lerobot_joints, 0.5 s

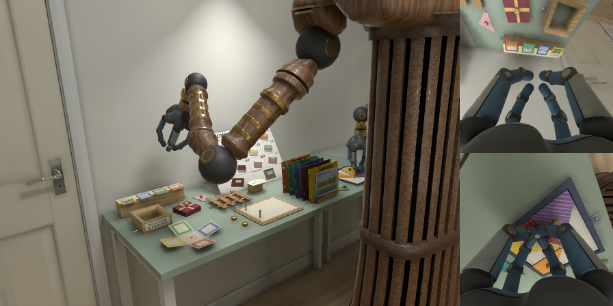R joints 70 84 -131 107 68 -53 -57, 511 -439 29, 0 0 -100, -24 97 0, 8, tips 0 -12 177, 15 -1 176, 0 16 178, -13 0 177. L joints 90 46 -79 127 31 -100 -12, 601 540 301, 46 27 -85, -83 46 -31, 24, tips 0 22 179, 22 0 179, 0 -22 179, -21 0 179. Torso joints 468. Camera -760 1005 646, 85 -46 -27, -49 -87 -5
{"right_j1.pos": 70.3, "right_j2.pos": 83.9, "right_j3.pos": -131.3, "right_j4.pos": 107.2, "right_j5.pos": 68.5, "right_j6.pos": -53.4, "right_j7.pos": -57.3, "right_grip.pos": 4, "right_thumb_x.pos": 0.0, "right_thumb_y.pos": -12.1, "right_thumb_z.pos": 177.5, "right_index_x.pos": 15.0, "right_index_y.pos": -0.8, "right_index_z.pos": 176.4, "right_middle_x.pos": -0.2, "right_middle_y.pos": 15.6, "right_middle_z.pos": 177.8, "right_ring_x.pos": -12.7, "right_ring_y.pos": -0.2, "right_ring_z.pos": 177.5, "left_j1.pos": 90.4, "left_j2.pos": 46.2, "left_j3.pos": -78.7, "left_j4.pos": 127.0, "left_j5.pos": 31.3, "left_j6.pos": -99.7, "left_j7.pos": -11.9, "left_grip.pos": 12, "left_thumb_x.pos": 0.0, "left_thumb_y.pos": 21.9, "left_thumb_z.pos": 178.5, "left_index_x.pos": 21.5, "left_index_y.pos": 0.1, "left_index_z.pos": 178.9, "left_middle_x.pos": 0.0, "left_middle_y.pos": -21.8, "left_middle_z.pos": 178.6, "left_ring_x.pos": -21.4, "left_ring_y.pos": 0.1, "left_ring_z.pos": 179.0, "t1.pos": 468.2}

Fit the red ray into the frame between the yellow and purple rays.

{"right_j1.pos": 70.4, "right_j2.pos": 83.8, "right_j3.pos": -131.4, "right_j4.pos": 106.9, "right_j5.pos": 68.5, "right_j6.pos": -53.3, "right_j7.pos": -57.5, "right_grip.pos": 0, "right_thumb_x.pos": 0.0, "right_thumb_y.pos": -1.2, "right_thumb_z.pos": 170.9, "right_index_x.pos": -0.2, "right_index_y.pos": -0.4, "right_index_z.pos": 167.6, "right_middle_x.pos": -1.8, "right_middle_y.pos": -3.4, "right_middle_z.pos": 166.7, "right_ring_x.pos": 4.3, "right_ring_y.pos": 1.5, "right_ring_z.pos": 167.3, "left_j1.pos": 90.4, "left_j2.pos": 46.2, "left_j3.pos": -78.7, "left_j4.pos": 127.0, "left_j5.pos": 31.3, "left_j6.pos": -99.7, "left_j7.pos": -11.9, "left_grip.pos": 12, "left_thumb_x.pos": 0.0, "left_thumb_y.pos": 22.2, "left_thumb_z.pos": 179.3, "left_index_x.pos": 21.8, "left_index_y.pos": 0.0, "left_index_z.pos": 179.1, "left_middle_x.pos": 0.0, "left_middle_y.pos": -22.1, "left_middle_z.pos": 179.4, "left_ring_x.pos": -21.7, "left_ring_y.pos": 0.0, "left_ring_z.pos": 179.2, "t1.pos": 468.2}
